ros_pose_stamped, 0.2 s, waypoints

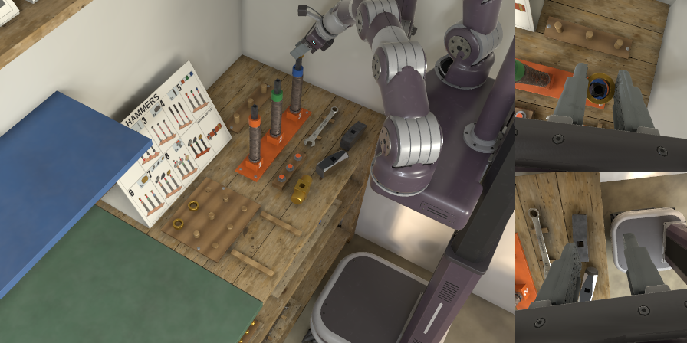R 257 -282 256, 0 -16 -99, -100 -8 1, 46. L 530 -213 294, 59 5 -81, 8 -100 0, 29. Base. Camera -85 1026 1452, 32 -53 -79, -85 -53 1
right_pose: {position: {x: 0.2568, y: -0.2823, z: 0.2559}, orientation: {x: 0.733, y: -0.676, z: 0.055, w: 0.059}}
right_gripper: {position: 0.0459}
left_pose: {position: {x: 0.5298, y: -0.2128, z: 0.2941}, orientation: {x: -0.950, y: -0.040, z: -0.310, w: 0.014}}
left_gripper: {position: 0.0295}
base: {forward: 0.0000, left: 0.0000, turn_left: 0.000}

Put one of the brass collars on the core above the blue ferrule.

right_pose: {position: {x: 0.2567, y: -0.2821, z: 0.2560}, orientation: {x: 0.733, y: -0.676, z: 0.056, w: 0.060}}
left_pose: {position: {x: 0.5300, y: -0.2123, z: 0.2848}, orientation: {x: -0.950, y: -0.039, z: -0.311, w: 0.013}}
left_gripper: {position: 0.0004}
base: {forward: 0.0000, left: -0.0001, turn_left: 0.000}
